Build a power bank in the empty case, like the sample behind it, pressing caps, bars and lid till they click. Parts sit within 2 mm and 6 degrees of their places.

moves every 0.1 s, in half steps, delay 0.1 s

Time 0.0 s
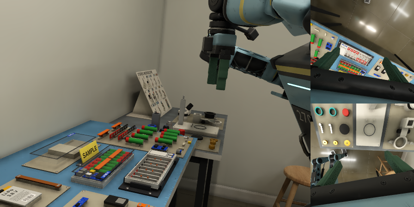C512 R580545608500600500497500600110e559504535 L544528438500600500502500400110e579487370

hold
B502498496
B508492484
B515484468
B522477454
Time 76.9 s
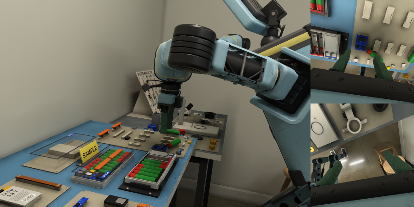C512 R618545662500600500538500593110e569504604 L517576487500600500520500598059e524507414

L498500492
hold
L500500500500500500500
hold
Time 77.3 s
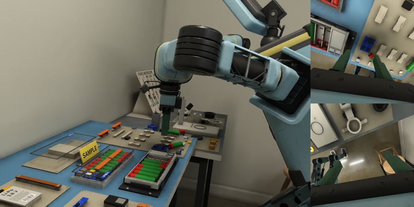C512 R618545662500600500538500593110e569504604 L516576485500600500509500600059e527508409

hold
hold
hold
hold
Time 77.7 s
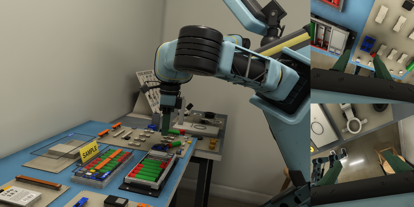C512 R618545662500600501538500593110e569504604 L516576484500600500508500600059e527508409

hold
hold
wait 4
L512500517500516500511
L526500537500536500500
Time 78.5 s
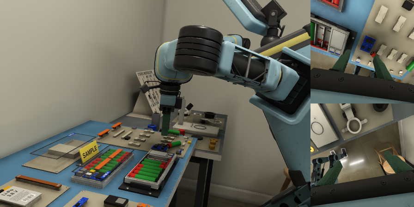C512 R618545662500600501538499593110e569504604 L517576485500600500510500600059e527508409

L538504553498552501500
L543510560498562501500e468486565
L535524548500558500500
L523534531500548500500
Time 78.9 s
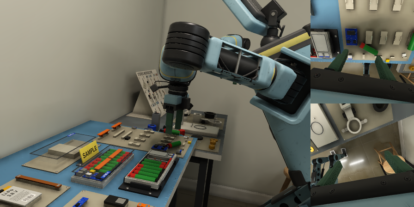C512 R618545662500600501538499593110e569504604 L524578496499600499549501587070e521506420

L512536517500534500500
L504528505502522499500
L500518500
L500510500500502500500
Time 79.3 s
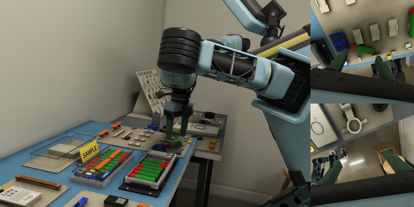C512 R618545662500600501538499593110e569504604 L527585499499600500568501574070e518509426

hold
hold
hold
L499510498
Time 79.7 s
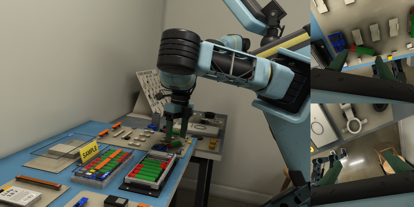C512 R618545662500600500538500593110e569504604 L527586499499600499568501574070e517509427

L499518498
L500518500
L500514500
L500510500
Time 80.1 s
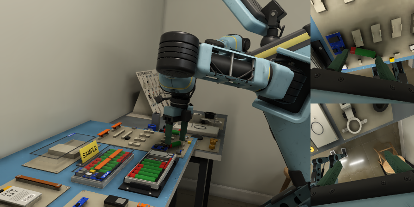C512 R618545662500600501538500593110e569504604 L527589499499600499568501574070e517511427

L500506500
hold
hold
L500500500500500500489
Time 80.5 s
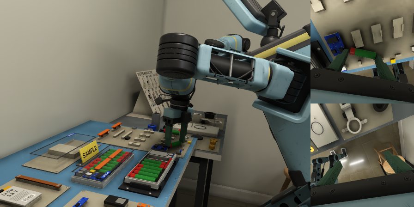C512 R618545662500600501538500593110e569504604 L527590499499600499568501574070e517512427

hold
hold
hold
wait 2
L499486498500492500500
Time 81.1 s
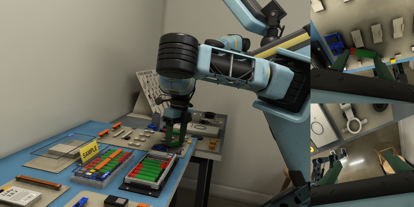C512 R618545662500600501538500593110e569504604 L527590499499600499568501574064e517512427

L498468495500478500500e507478492
L493454481500454500500e515474471
L488448464500432500500e525476453
L480456443500418500500
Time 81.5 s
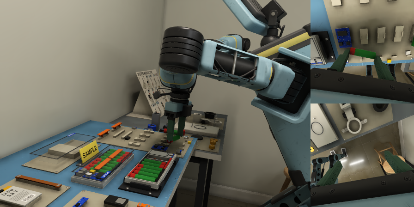C512 R618545662500600500538500593110e569504604 L526583496499600500547501589064e519508424

L476470428500414500500
L475482421500412500500
L472490420497412499500
L472496418497412499500e553518429
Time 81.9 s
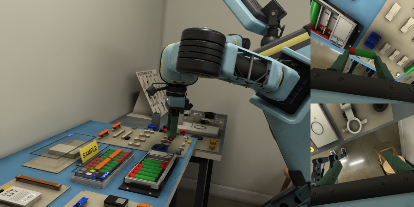C512 R618545662500600500538500593110e569504604 L521576480500600500482500598064e528509407

L472500420498412501500
L474500424499416503500
L476500429500424500500
L481504438500434500500
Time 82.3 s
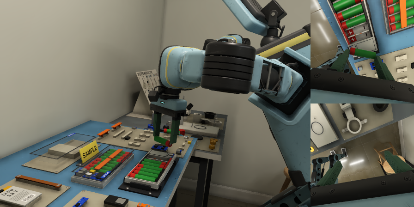C512 R618545662500600500538500593110e569504604 L515576463500600500426500567064e540515393

L484508450498442501500
L488516464498452501500
L492522477500464500500
L495522489500478500500
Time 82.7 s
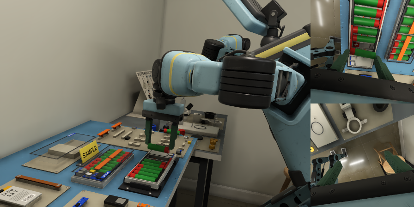C512 R618545662500600500538500593110e569504604 L512579453500600499405500531064e548520386

L498518496500490500500
hold
hold
hold
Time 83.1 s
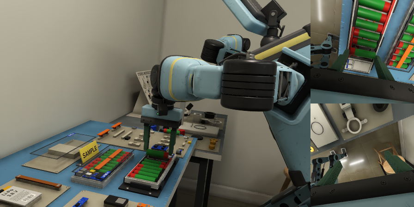C512 R618545662500600500538500593110e569504604 L512582452500600499403500524064e549521385

L500502500
L501506502
L501512502
L500516500
L500518500
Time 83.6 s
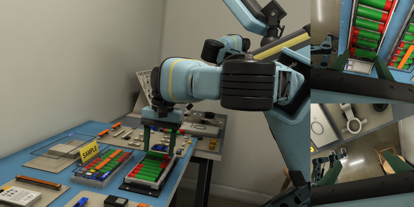C512 R618545662500600500538500593110e569504604 L512584452500600499403500525064e549521385

L500516500
L500510500
L500506500
L500504500
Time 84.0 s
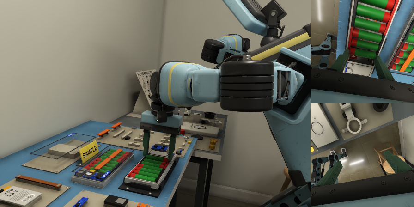C512 R618545662500600501538499593110e569504604 L512587452500600499403500525064e549522386

hold
hold
L500500500500500500510
L500500500500500500507
hold
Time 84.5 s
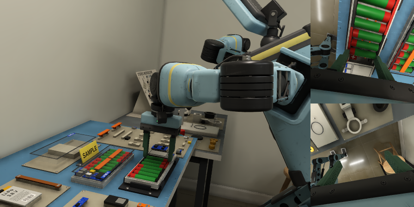C512 R618545662500600501538500593110e569504604 L512587452500600499403500525068e548522386

hold
L500496500
L500484500500504500500
L501472506500514500500
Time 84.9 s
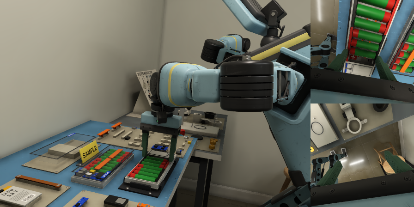C512 R618545662500600501538500593110e569504604 L512587452500600499403500525071e548522386

L504466527500538500500e482480515
L508470551500564500504e463468530
L513482571500580500500e446466546
L515494581500586500500e442464555
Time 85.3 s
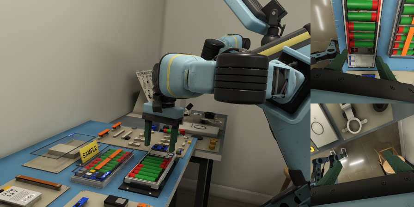C512 R618545662500600501538499593110e569504604 L512580458499600500414500551075e544518389

L514500584500588500500e438470566
L514500584500590500500e440476571
L515500586500590500500e444474579
L514500584500588500500e450478578
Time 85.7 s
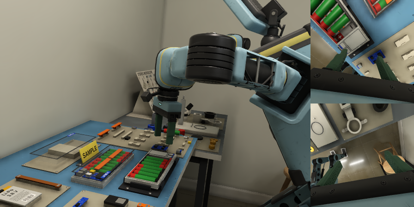C512 R618545662500600501538499593110e569504604 L515580476499600499465500594075e531511403

L514498584502588499500e456482582
L516500583501588497500e460484582
L514502584502588499500
L514500584502590499500
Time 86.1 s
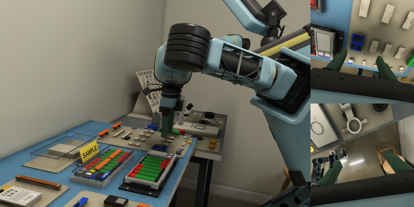C512 R618545662500600501538499593110e569505604 L518580495500600499531501595075e520506421

L514500584500590500500
L514500584500588500500e479496584
L513500582502586499500e485500584
L513500577502582499500e490502575
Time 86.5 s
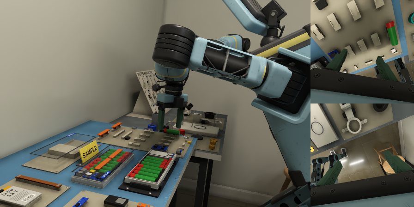C512 R618545662500600501538499593110e569504604 L521580514500600499584501554075e514506440

L513500567500572500500
L510500559501564502500
L509504549502554499500
L507510539502542499500
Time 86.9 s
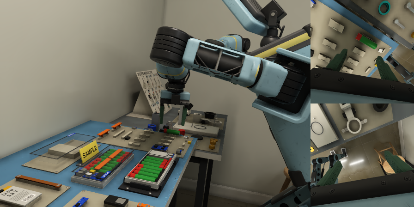C512 R618545662500600501538499593110e569505604 L524580529499600499600501500075e513507456

L504514523500528500500
L502516508500518500500
L501514502
L500508500
